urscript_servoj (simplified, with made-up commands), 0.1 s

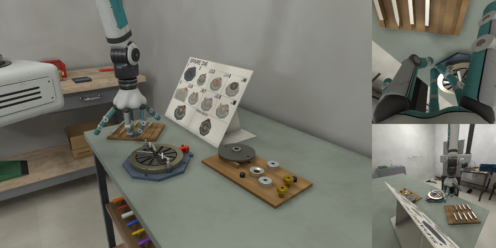R joints -10 45 116 0 19 124, 499 80 66, 0 0 -100, -41 -91 0, 14, tips 0 -15 147, 112 -36 130, 9 12 146, -9 12 146, -109 -35 132. Torso joints 856. Base. Camera -108 -552 433, 76 53 -37, 56 -83 -3
servoj([-0.1776, 0.7774, 2.0285, 0.0079, 0.3366, 2.1671])
rq_move(232)
set_thumb([0.000, -0.015, 0.147])
set_index([0.112, -0.036, 0.130])
set_middle([0.009, 0.012, 0.146])
set_ring([-0.009, 0.012, 0.146])
set_little([-0.109, -0.035, 0.132])
set_torso([0.856])
set_base([0.000, 0.000, 0.0000])

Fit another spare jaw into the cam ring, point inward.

servoj([-0.2290, 0.8071, 1.9524, 0.0105, 0.3775, 1.8285])
set_thumb([0.000, -0.015, 0.146])
set_index([0.113, -0.036, 0.129])
set_middle([0.008, 0.012, 0.146])
set_little([-0.112, -0.036, 0.130])
set_base([0.000, 0.000, 0.0001])
